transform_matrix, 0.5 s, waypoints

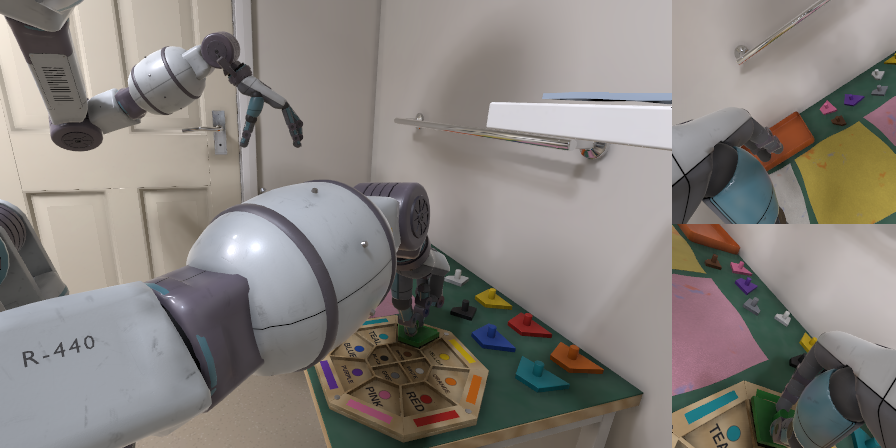R 595 -152 782, 6 2 -100, 87 49 6, 0, tips 22 44 153, 25 72 155, 9 56 79. L 435 416 1015, 0 0 -100, -100 0 0, 119, tips 21 14 152, 30 -130 154, 6 -130 154. Base. Camera 302 -633 1128, 28 91 -31, 96 -29 3
right matrix: -0.494 0.867 0.063 0.595 0.869 0.494 0.017 -0.152 -0.016 0.063 -0.998 0.782; gripper: 0.000; thumb: 0.022 0.044 0.153; index: 0.025 0.072 0.155; middle: 0.009 0.056 0.079
left matrix: 0.000 -1.000 0.000 0.435 -1.000 0.000 -0.001 0.416 0.001 0.000 -1.000 1.015; gripper: 0.119; thumb: 0.021 0.014 0.152; index: 0.030 -0.130 0.154; middle: 0.006 -0.130 0.154
base: 0.000 0.000 0.000

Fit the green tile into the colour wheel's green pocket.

right matrix: -0.494 0.867 0.065 0.595 0.869 0.494 0.014 -0.153 -0.020 0.063 -0.998 0.780; thumb: 0.024 0.054 0.149; index: 0.026 0.062 0.151; middle: 0.009 0.056 0.080
left matrix: 0.000 -1.000 0.000 0.435 -1.000 0.000 0.000 0.416 0.000 0.000 -1.000 1.015
